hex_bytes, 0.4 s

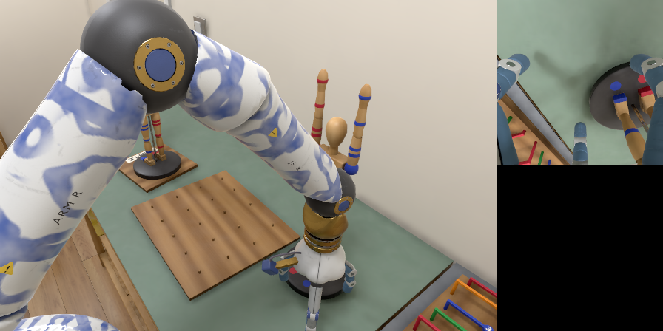R 117 574 409, 1 100 1, 23 -1 97, 123, tips 0 -70 147, 60 35 147, -60 35 147. Base. Camera 624, 0 56 83, 100 1 0

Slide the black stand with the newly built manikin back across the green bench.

7FE84591A80080080021B800800800800800800800800800800800800
